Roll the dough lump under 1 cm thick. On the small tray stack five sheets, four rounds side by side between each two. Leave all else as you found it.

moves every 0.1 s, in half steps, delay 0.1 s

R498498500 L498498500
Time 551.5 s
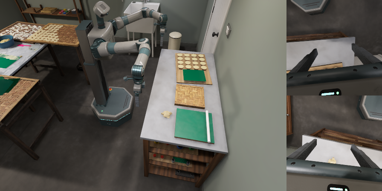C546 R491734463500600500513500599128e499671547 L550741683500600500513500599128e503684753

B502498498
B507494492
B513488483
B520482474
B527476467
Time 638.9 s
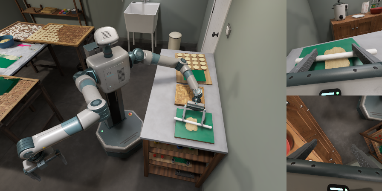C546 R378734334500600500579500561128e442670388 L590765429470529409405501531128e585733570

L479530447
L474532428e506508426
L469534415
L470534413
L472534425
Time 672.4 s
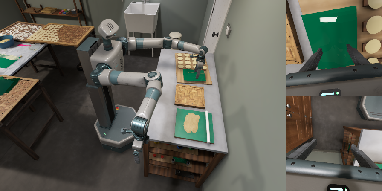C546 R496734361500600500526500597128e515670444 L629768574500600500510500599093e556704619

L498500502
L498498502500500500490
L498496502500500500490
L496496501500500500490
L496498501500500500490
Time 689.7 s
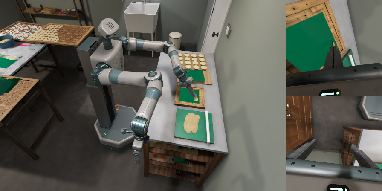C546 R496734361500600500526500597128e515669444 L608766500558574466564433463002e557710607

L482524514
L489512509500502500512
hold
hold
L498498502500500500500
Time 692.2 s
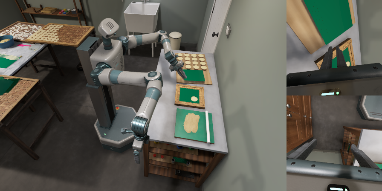C546 R496734361500600500526500597128e515670444 L597760556560577477572436473014e544705653

L480500669501484504500e409480617
L480500669502482502500
L481500667502484502500
L481500667502484502500
L481500667501484504500
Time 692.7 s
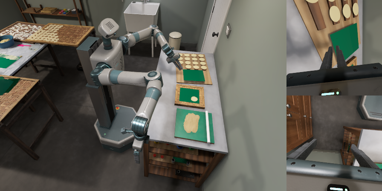C546 R496734361500600500526500597128e515670444 L593760594561578485576437482014e519702683

L480500669501482504500
L481502667501482504503
L482508657502484502500
L488514642502486502500
L496524600502490502500
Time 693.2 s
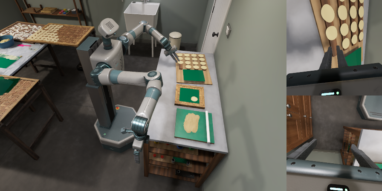C546 R496734361500600500526500597128e515670444 L590762628560580492579440491017e495698698

L504530559
L505524523
L503512506
hold
hold
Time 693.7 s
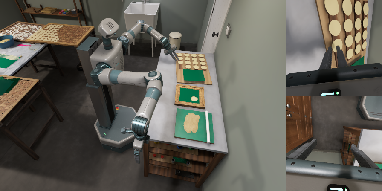C546 R497734361500600500526500597128e515670444 L591766636559580494580440492017e492698700

hold
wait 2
L499498496
hold
L497498495
hold
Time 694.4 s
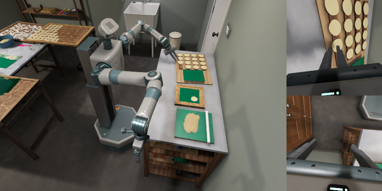C546 R496734361500600500526500597128e515670444 L591766635560580494580440492017e492698699

hold
hold
L502514498
L504528499
L506534499
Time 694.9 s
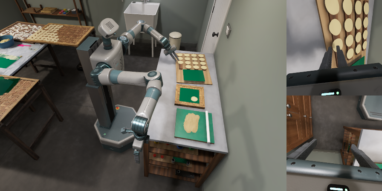C546 R496734361500600500526500597128e515670444 L591768635559580494580440492017e493699699

L504526499
L506516499
L508506497
L514500498
L517500496500500500496
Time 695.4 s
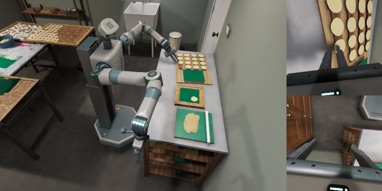C546 R496734361500600500526500597128e515670444 L593772635559580494580440492017e494700698

L514496498
L508494497500500498496
L500488500
L496486499500500498497
hold
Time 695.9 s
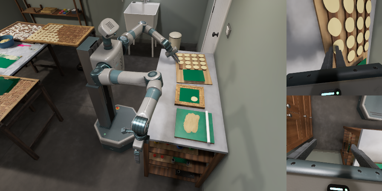C546 R496734361500600500526500597128e515670444 L595772635560580494580440492005e496700698

L498494500500500500497
hold
hold
hold
L498482500
L498462498500500500506
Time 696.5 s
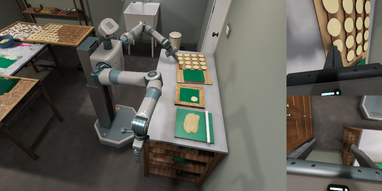C546 R496734361500600500526500597128e515670444 L595771635560580494580440492002e496700698

L499428494
L501404482
L509408449500504500500e539484483
L518430412500508498500e569488467
L527460381500512498500
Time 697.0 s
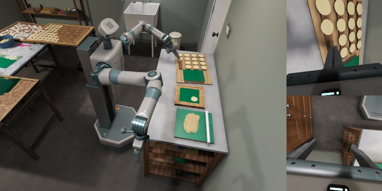C546 R496734362500600500526500597128e515670444 L596758632560580494580440492002e496698697

L529482367500514498500
L530492361498516498500
L528496360499516496500
L528498360499516496500
L528500360499514496500
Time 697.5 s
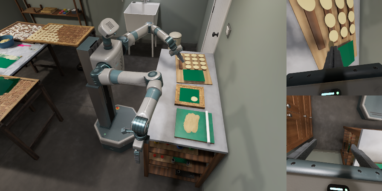C546 R497734361500600500526500597128e515670444 L602753606560579488578439484002e516698686

L528500358499514496500e593504410
L530498359499514496500e588506407
L528496360499514496500e582502404
L530496361499514496500
L528498360499514496500
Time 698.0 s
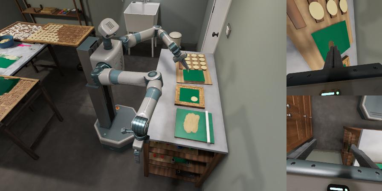C546 R496734361500600500526500597128e515669444 L608753576560578481574437477002e534700668

L528498360499516496500
L528498360498516498500
L528498360498516498500
L528498360499514496500
L528498360499514496500e544502385
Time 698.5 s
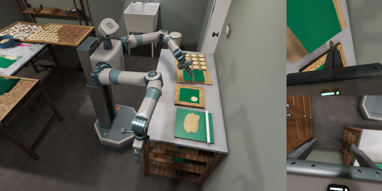C546 R496734361500600500526500597128e515669444 L614753547559577474570436470002e548701646

L527498362499514496500
L527500366499514496500
L516516387499512496500
L502534415499510496500
L475546462
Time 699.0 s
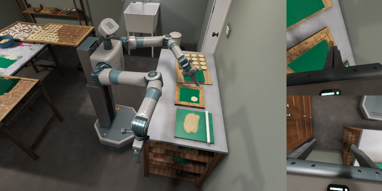C546 R496734361500600500526500597128e515669444 L620754519558575468566434463002e556702622

L455548504
L444546526498502500500
L447544531
L458542526
L469536520
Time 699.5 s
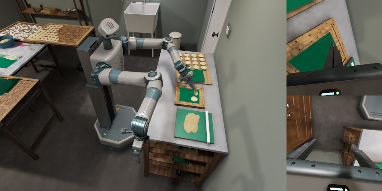C546 R496734361500600500526500597128e515669444 L612765517558574466564433462002e554710624

L480524513
L489510507500500500512
hold
hold
hold
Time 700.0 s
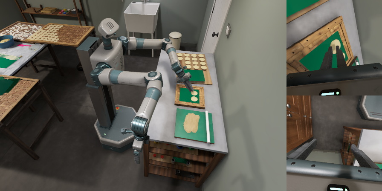C546 R496734361500600500526500597128e515669444 L609769519558574466564433462014e554712626

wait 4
L498498502
L497498504
hold
hold
hold
L493484505
L486468512
L478448539500498500500
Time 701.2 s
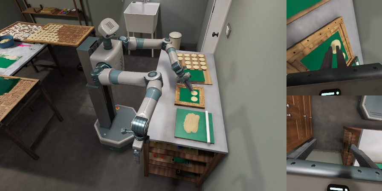C546 R496734361500600500526500597128e515669444 L608768520558574466564433462014e554712626

L472442573502494502500e487458561
L472454613502490502500
L474474644502486502500
L478492660501486504500
L479498667501484504500
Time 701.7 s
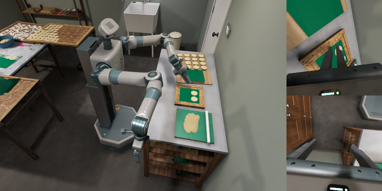C546 R496734361500600500526500597128e515669444 L603760542559575471567434466014e547706646

L480500669501484504500
L478500669502484502500e418488624
L478500669502484502500e410482621
L478500669501484504500
L478500669501484504500
